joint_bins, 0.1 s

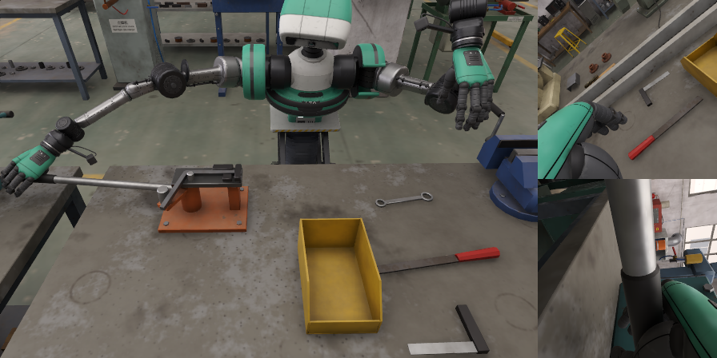R joints -52 122 -19 33 -108 -19 -129, 509 -880 51, 15 -71 -69, 97 -3 24, 21, tips 15 29 124, 21 65 125, 4 65 125, -12 65 122, -27 68 109. L joints 104 38 -34 86 57 -115 26, 567 264 326, 1 0 -100, -100 -1 -1, 96, tips 15 12 123, 21 -106 124, 4 -106 125, -13 -107 122, -28 -104 102. Torso joints 162. Camera 1270 -167 707, -77 1 -64, 1 100 0

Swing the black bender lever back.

128 128 128 128 128 128 128 15 128 128 128 128 128 128 128 128 128 128 128 128 128 128 128 128 128 128 128 128 128 128 255 128 128 128 128 128 128 128 128 128 128 128 128 128 128 128 128
